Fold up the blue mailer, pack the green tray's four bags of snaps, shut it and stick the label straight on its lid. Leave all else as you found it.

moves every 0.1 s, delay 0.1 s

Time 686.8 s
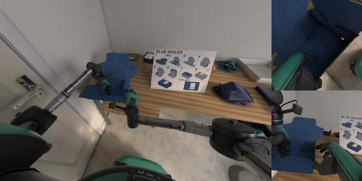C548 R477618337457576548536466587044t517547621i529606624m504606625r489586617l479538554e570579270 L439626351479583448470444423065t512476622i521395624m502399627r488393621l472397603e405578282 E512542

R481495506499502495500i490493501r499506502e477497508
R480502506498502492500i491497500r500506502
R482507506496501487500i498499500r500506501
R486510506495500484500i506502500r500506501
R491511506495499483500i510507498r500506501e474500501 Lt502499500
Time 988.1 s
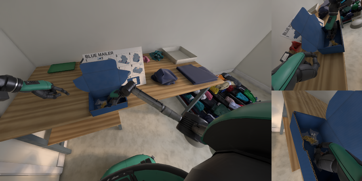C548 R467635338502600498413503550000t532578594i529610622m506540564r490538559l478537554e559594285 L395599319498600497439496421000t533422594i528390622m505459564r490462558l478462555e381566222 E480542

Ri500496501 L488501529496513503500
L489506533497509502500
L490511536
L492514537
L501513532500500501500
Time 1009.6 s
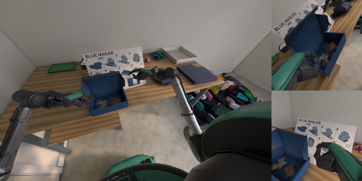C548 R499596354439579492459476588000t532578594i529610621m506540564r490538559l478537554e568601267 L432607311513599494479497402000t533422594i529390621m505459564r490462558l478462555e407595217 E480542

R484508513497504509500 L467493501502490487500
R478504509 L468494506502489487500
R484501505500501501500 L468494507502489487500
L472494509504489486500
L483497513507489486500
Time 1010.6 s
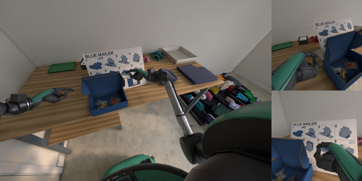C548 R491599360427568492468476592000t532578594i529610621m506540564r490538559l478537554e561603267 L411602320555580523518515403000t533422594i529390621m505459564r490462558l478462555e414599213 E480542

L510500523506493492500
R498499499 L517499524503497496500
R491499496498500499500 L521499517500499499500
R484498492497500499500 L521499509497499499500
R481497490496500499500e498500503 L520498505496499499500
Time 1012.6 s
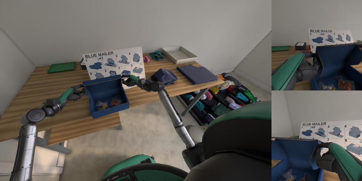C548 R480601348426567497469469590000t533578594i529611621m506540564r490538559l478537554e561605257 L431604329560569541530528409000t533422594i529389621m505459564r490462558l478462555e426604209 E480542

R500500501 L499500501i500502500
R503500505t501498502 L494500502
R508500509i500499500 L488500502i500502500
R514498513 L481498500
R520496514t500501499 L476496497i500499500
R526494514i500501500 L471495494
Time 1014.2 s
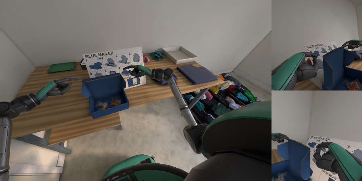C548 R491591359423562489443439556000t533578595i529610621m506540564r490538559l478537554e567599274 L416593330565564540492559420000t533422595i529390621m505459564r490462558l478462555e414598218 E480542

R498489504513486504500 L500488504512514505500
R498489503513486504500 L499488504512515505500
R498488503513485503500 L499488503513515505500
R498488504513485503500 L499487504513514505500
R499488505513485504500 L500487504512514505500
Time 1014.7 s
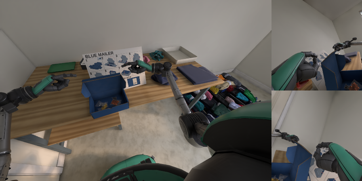C548 R490586360422560484438427528000t533578595i529610621m506540564r490538559l478537554e562593286 L416587332569561538469573438000t533422595i529390621m505459564r490462558l478462555e410594230 E480542

R498489504513485504500 L500487504512514505500
R498490503512487503500 L500489503511512505500
L500493502507507503500
R500498500502498500500
hold
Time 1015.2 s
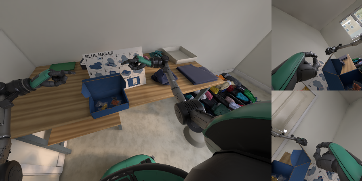C548 R490581362423560478439421498000t533578595i529610621m506540564r490538559l478537554e557585296 L416582334572560535453579462000t533422595i529390621m505459564r490462558l478462555e408587240 E480542

hold
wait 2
R500499499 L500501500
hold
R500499499
hold
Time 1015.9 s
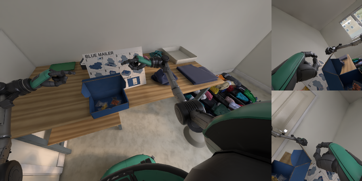C548 R490581362423560478439421498000t533578595i529610621m506540564r490538559l478537554e557585296 L416582334572560535453579462000t533422595i529390621m505459564r490462558l478462555e408587240 E480542

hold
Lt500501500
Lt499510511i499501501m500502507
Lt496535527i497502502m500499527r500500501
Lt490563530i496503503m500474553r500499503l500500501
Lt486575517i496503502m500441551r500498506l501499503
Lt486556502m501443530l501500503
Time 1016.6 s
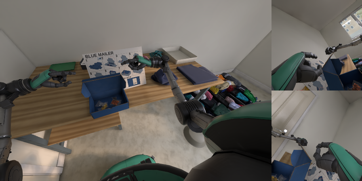C548 R490581362423560478439421498000t533578595i529610621m506540564r490538559l478537554e557585296 L416582334572560535453579462015t529455621i526392623m505458596r490462560l478462555e408587240 E480542

Lt491531496m501464507
Lm501482499l500500501
Lr500499501l500499501
hold
Lr500499501l500499501
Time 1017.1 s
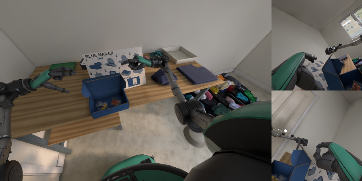C548 R490581362423560478439421498000t533578595i529610621m506540564r490538559l478537554e557585296 L416582334572560535453579462096t515512623i524394624m506395625r490460565l479462558e408587240 E480542

Rt499490511i499499501m500499507
Rt495465527i497498502m500503530r500500502
Rt490437530i496496502m500527553l501500501
Rt485425517i496496502m500560551r500501505l501501503
Rt486444502m501556528
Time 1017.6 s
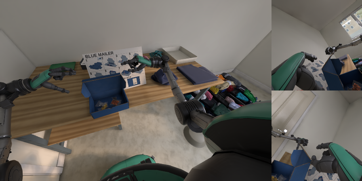C548 R490581362423560478439421498016t529545621i526608623m505543597r490538560l478537555e557585296 L416582334572560535453579462096t515512623i524394624m506394625r490459566l478461559e408587240 E480542

Rt491469495m501540506l501500502
Rm501517499l501500501
Rt499496499r500501501l500501501
Rr500501501l500501501
Rr500501501
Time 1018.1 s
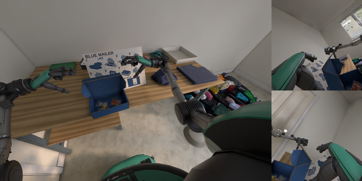C548 R490581362423560478439421498096t515488623i524606624m506606625r490539564l479538558e557585296 L416582334572560535453579462096t515512623i524394624m506394625r490459566l478461559e408587240 E480542

Rr500501501l500500501
Rr500501501
R496501498t500505501i500492501m500494500 L504501500t500491501i500506501m500507500
R489503494501499500500t500511501i500486501m500488500 L512502502500500501500i500511501m500512500
R484505491t500508501i500491500m500487500 L518504504501500502500t500492501i500513501m500513501
R483506490502499500500t500506500i500496500m500494500 L520504504t500494500i500505500m500506500
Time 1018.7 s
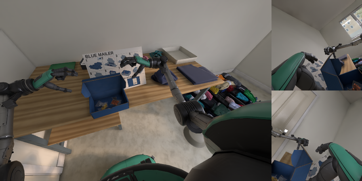C548 R487582360423560478439421497085t515496624i524594625m506597625r490540566l478539559e556586296 L419582334572560535452579462086t515504624i524403625m506403625r490459566l478461559e408587240 E480542

R482505490m500499500 L520505504501501501500t500498500m500501500
R482505491502500499500t500512501i500493501m500495500r500500499l501501499 L520504504501501501500t500486501i500505501m500506500r500500499l500500499
R484505491t500502500i500498500m500498500r500500501l501500500 L518505504501500501500t500498500i500502500m500502500r500500501l500500501
R487505491501500500500t500510500i500496500m500495500r500500499 L516504503501500501500t500489500i500505500m500505500r500500499l501500500
R489504493t500497499i500502499m500501500r500500501l500500501 L513504501501500501500t500505499i500499499m500498500r500500501l501500501
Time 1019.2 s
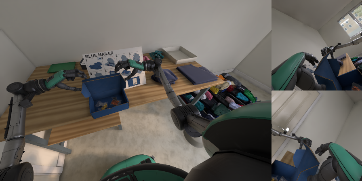C548 R478585355424562479438422494071t515504625i524590626m506590625r490540566l479539559e553589293 L429585336571561535450579464070t515494625i524410626m506410625r490459566l478461559e413590240 E480542

R491504494501500500500i500502500 L511504501
R492505493502499500500t500494500 L511504500502500500500t500507500
R493505491503499501500 L510504498503501501500t500504500i500499500
R496505490505499502500 L509505495504501502500
R500506489507498502500 L507506491506502503500
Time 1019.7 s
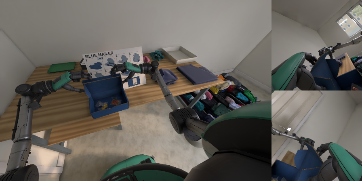C548 R474587352424562481439421492076t515501624i524592626m506591625r490540566l479539560e552591290 L434587337570561537449579466076t514500624i524409625m506408625r490459566l479461560e416593239 E480542

R503507488509497502500 L506507489508503504500t501500500
R504507488509497503500 L505507488509503505500t501499500
R504505490507498502500t500505500i500499500m500497500r500500499l500500499 L504506491507502503500
Rt500508501i500497500m500496500r500500497l500500498
Rm500496500l500500497 Lt501499500
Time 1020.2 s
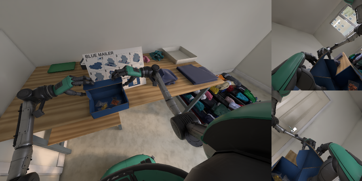C548 R475590346422561486442421478074t515502624i524592626m506590625r490540566l479539559e553594286 L437590332568560542443579479077t515500624i524408625m506408625r490459566l479461560e418596234 E480542

Rt501507500i500496500m500497500r500500497 Lt501498500
Rr500500497l501501497 L501500500
R500500500i500496500m500498500r500500497 Li500502501
Ri500496500m500498500l500501498
Rt500502500r500501498
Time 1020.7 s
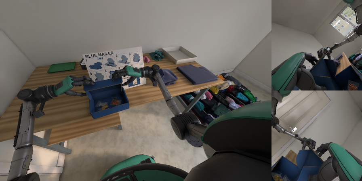C548 R475590346422561486442421478066t515507625i524590625m506586625r490540561l479540555e553595286 L437590332568560542443579479075t515499624i524408626m506408625r490459566l479461560e418596234 E480542

Rr500501500 Lt501499501i500501500
Rt499501500l500500501
Rr500500502
Rt499500500l501499502 Li500499500
Ri500498500r500500502 Lt500493500i500502500m500504500r500500499l500500499
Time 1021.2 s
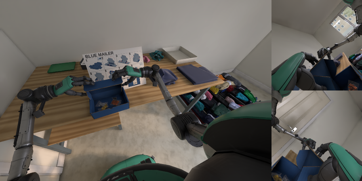C548 R475590346422561486442421478066t515506624i524589625m506585625r490541561l478540555e553595286 L437590332568560542443579479075t515498625i524409626m506408625r490459566l479461560e418596234 E480542

Rm500500501 Lr500500497l500500498
Rl500500501
Rr500500501l500500501 Lt500495500i500504500m500503500r500500497l500499498
Rm500500499 Lt500495500i500505500m500503500l500499498
Rl500500501 Lm500503500r500499498l500499498
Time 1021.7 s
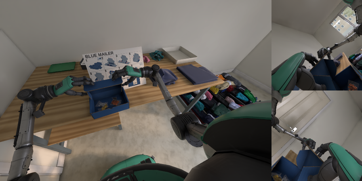C548 R475590346422561486442421478066t515506624i524589625m506586626r491541563l479539557e553595286 L437590332568560542443579479068t515494625i524410626m506413625r490459563l479461557e418596234 E480542

Rr500500501 Lt500495500i500505500m500503500r500499498l500500498
Lt500496500r500500497l500499498
Lt500498500i500504500r499500498
Lt500499500i500503500m500501500
R500501499501499500500 L500501499500501501500i500502500r500500501l501501501
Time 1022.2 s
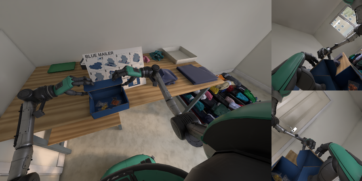C548 R475590346422561486442421478066t515506624i524588625m506586625r491541564l479539558e553595286 L437590332568560542443579479064t515492625i524411625m506414625r490459560l478459554e418596234 E480542

R501503494502497499500 L502504496501503503500t500500499r500500502
R502506490504495498500 L504507493501506506500r500500502l501501502
R502508488505494497500 L505510491502506507500i500502500m500501500r500500502
R502508488505494497500t501500500 L505511491503505506500t500500501r500500502l500500502
R503510488506495498500 L506512491504504506500i500501500
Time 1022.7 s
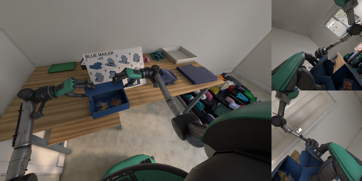C548 R477593343425564485442425469066t514506624i523587625m506586625r491541564l479539558e554595285 L438593328566564539436575486067t515493624i524411625m506412625r490459562l479460556e417595234 E480542

R503511489508497499500t502501500 L505513492504503506500r500500501
R503512491508498500500 L505514492505503506500
R503513492508498501500 L504515493506502505500r500500501
R504513492508497501500t500501500 L504514493506502505500
R503512493508497501500 L503513493506502504500m500503500l500500501
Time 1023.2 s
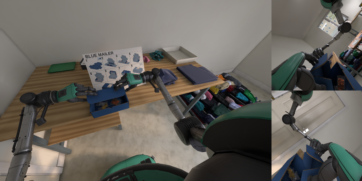C548 R478599337426566490444430456067t515505624i524587625m506587625r491541564l479539558e557597282 L440599324562565543429570497068t515494625i524412625m507411625r490459564l479460558e417597230 E480542

R502507495505498501500 L502508496
L501504499501501501500
hold
hold
R501500501 L497500499t500495500i500502500m499505500
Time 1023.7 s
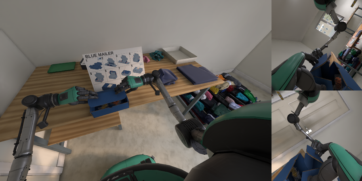C548 R479601336425566492446432450067t515505624i524587625m506587625r491541564l479539558e558598280 L441601322562565544427568502068t515494625i524412625m507411625r490459564l478460558e418598228 E480542

R502500501 L493498497t500492500i500504501m499506500l501500499
R503500502 L488496494i500504500r500500499
R503500502 L483494492
L479492489t500504500i500500499m501500500r500500502l500500502
R501500500 L478490488499499500500i500499500r500500502l500500502
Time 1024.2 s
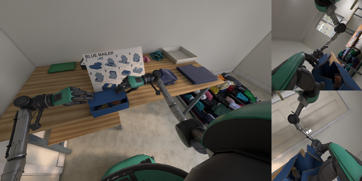C548 R480601336425566492446432451067t515505624i524587625m506588625r491541564l479539558e558597280 L436600320561565544427568501056t515487625i524416625m506416625r490459564l479460558e416597227 E480542

L487490492495494499500m500498500
L496493498495493499500r500501501l500501500
hold
hold
hold
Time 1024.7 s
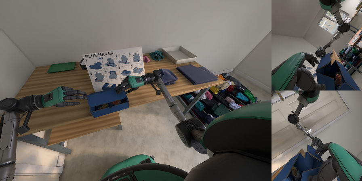C548 R481601336425566492446432451067t515505624i524587625m506588625r491541564l479539558e559597280 L431596317559567545427568493062t515492625i524415625m506414625r490460566l479461559e413597223 E480542

hold
L500498500498497499500
R500501501 L500496500495494499500
L500493500492490498500
L501491501490487498500
L502491501489485498500
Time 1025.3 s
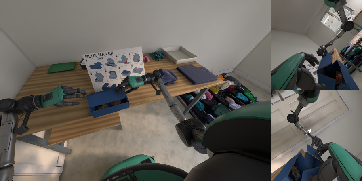C548 R481601336425566492446432451068t515506624i524588625m506588625r491541564l479539558e559597280 L431595317556569545429569483062t515492625i524415625m506414625r490460566l479461559e414598221 E480542

L502491500488485498500
L502492500488485497500
L501492501489485497500
L501492501489485497500
L501492500488485498500
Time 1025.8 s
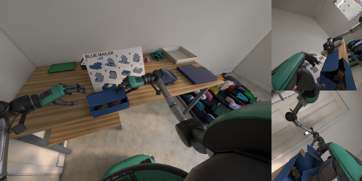C548 R481601336425566492446432451068t515506624i524588625m506588625r491541564l479539558e559597280 L431591317548576544440565454062t515492625i524415625m506414625r490460566l479461559e415600214 E480542

L502494501488485498500
L502494501489485498500
L502495502489485497500
L503496502488485497500
L506496502488485499500
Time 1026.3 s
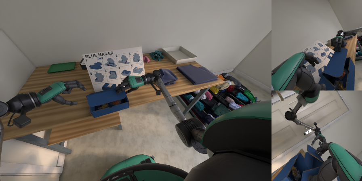C548 R481601336425566492446432451068t515506624i524588625m506588625r491541564l479539558e558597280 L432588318539584538460553425062t515492625i524415625m506414625r490460566l479461559e414599210 E480542

L510495502488485501500
L514495503489485502500e505501512
L518497505489485503500
L520499506488485503500
L521500507488484503500
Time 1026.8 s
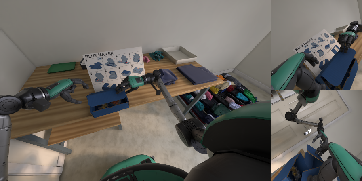C548 R481601336425566492446432451068t515505624i524588625m506588625r491541564l479539558e559597280 L436586318530590530481537409062t515492625i524415625m506414625r490460566l479461559e415600215 E480542

L521500507488484503500
L521500507488485503500
L521501507488485503500
L521502508488486504500
L522505510489486503500e511492531
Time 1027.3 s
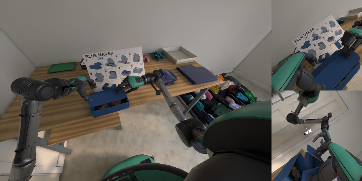C548 R481601336425566492446432451068t515506624i524588625m506588625r491541564l479539558e558597280 L447587322518597515509513401062t515492625i524415625m506414625r490460566l479461559e421599230 E480542

L524509512490487501500e506489529
L526514515491487499500e501487526
L524517517492489499500e500487524
L515512512496493499500e500491514
L506505505e499497505
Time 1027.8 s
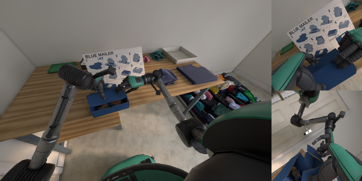C548 R481601336425566492446432451068t515506624i524588625m506588625r491541564l479539558e558597280 L459593328514599501531496405062t515492625i524415625m506414625r490460566l479461559e424593245 E480542

L501500500
hold
hold
hold
L499503502501500500500
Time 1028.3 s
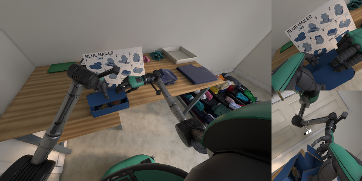C548 R481601336425566492446432451068t515505624i524588625m506588625r491541564l479539558e559597280 L461594329515599500534495406062t515492625i524415625m506414625r490460566l479461559e423592246 E480542

Rt500501500 L499506503502499501500e493499497
L499508503502499501500e489497497
L500508502e490497497
L500508500501500500500e494500496
R500500500 L500507499t500500499
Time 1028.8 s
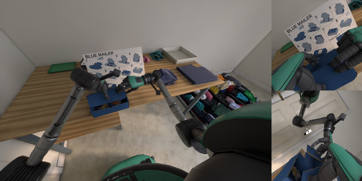C548 R481601336425566492446432451067t515506624i524587625m506588625r491541564l479539558e559597280 L461597330514599503534498406062t515492625i524415625m506414625r490460566l479461559e420591245 E480542

R504498501
R508495502 L500502500
R516493505t500497500i500504500m500505500 L500501500
R523491508t500496500i500505500r499500502l500500501
R528490511i500504500 Lm500501500
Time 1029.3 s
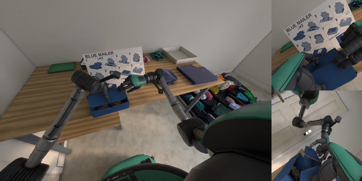C548 R485599338425566492446432451070t515505624i524589625m506589625r491541564l479539558e560597281 L461599330514599503534498406063t515492624i524415625m506414625r490460566l479461559e420592244 E480542

R529490512499501500500r500499501l500500501
R523496512496505497500
R516502511492509494500 Lt500499501
R511505510489512492500
R510504509488512492500
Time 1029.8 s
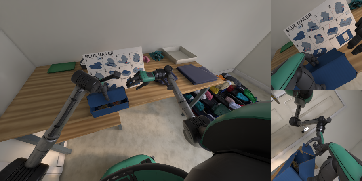C548 R497598344428569493438432461075t515502624i524592625m506591625r490540566l478539559e566595282 L461599330514599503534498406063t515492624i524415625m506414625r490460566l479461559e420592243 E480542

R509504508489512492500
R509503509489512492500
R509502509489513491500 Lm500501500
R509502509489513492500 Lt499499500
R508502508489513492500
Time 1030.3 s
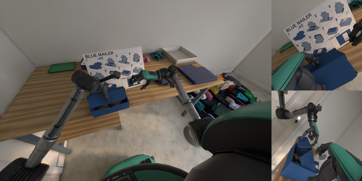C548 R502600348438578493422438491075t515502624i524592625m506591625r490540566l478539559e571595280 L461599330514599503534498406063t515492625i524415625m506414625r490460566l479461559e420592243 E480542

R507501508489512492500
R506501508489512492500
R506501508489512492500 Lt500499499m501502500
R506500508489513492500
R505499509489512492500
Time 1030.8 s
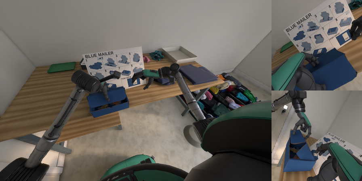C548 R506601353448585490415451520075t515502624i524592625m506591625r490540566l478539559e575593279 L461599330514599503535498406063t515492624i524415625m507414625r490460566l479461559e420592244 E480542

R505499509489512492500 Lm500501500
R504498509489512491500
R503498509489513491500
R503498509489513492500
R503498509489512492500 Lt500498501m499501500
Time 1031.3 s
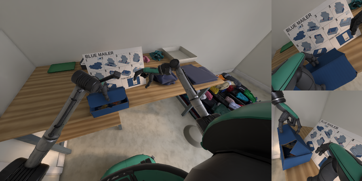C548 R509600357458589483417471548075t515502624i524592625m506591625r490540566l478539559e578590282 L461599330514599503535498406063t515492624i524415625m507415625r490460566l479461559e420592243 E480542

R502497510489512492500
R502497511489512492500
R501498510490512492500
R500498506494507495500
R500499503498503498500
